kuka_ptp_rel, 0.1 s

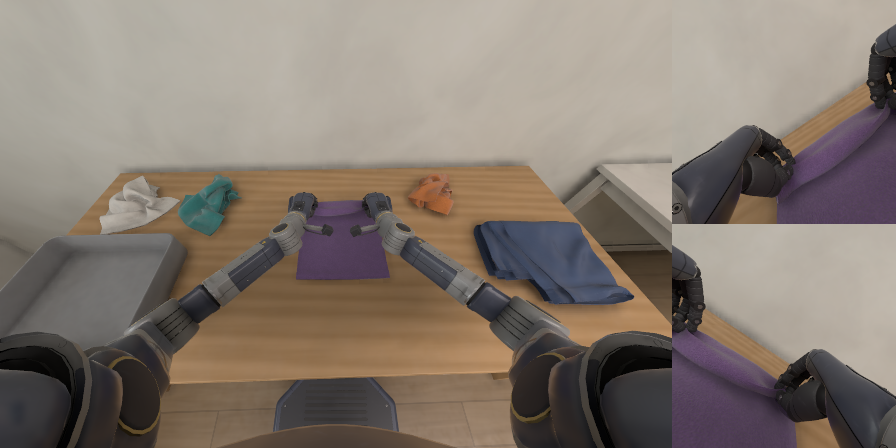R joints 43 42 -89 80 -20 -32 75, 640 -108 838, 53 15 -84, 84 6 54, 0, tips 16 47 122, 22 58 126, 4 55 125, -13 49 122, -28 52 109. L joints 37 38 -83 80 -23 -37 73, 639 81 840, 53 -13 -84, -84 4 -54, 0, tips 18 -47 122, 26 -57 126, 3 -53 125, -13 -49 122, -27 -50 109. Torso joints 572. Base. Head 0 52. Camera 109 0 1426, 62 0 -79, 0 -100 0

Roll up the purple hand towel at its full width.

R: PTP_REL {A1 -0.09, A2 0.73, A3 -0.34, A4 0.58, A5 1.62, A6 -0.91, A7 -0.58}
R: SET_thumb({thumb_x -3.0, thumb_y -19.0, thumb_z 9.0})
R: SET_index({index_x 1.0, index_y 13.0, index_z 5.0})
R: SET_middle({middle_x 0.0, middle_y 8.0, middle_z 2.0})
R: SET_ring({ring_x 0.0, ring_y 5.0, ring_z 0.0})
R: SET_little({little_x 0.0, little_y 6.0, little_z 0.0})
L: PTP_REL {A1 0.00, A2 0.66, A3 -0.19, A4 0.47, A5 1.65, A6 -0.72, A7 -0.80}
L: SET_thumb({thumb_x -3.0, thumb_y 19.0, thumb_z 9.0})
L: SET_index({index_x 2.0, index_y -12.0, index_z 4.0})
L: SET_middle({middle_x 0.0, middle_y -9.0, middle_z 2.0})
L: SET_ring({ring_x 0.0, ring_y -8.0, ring_z 0.0})
L: SET_little({little_x 0.0, little_y -4.0, little_z 0.0})
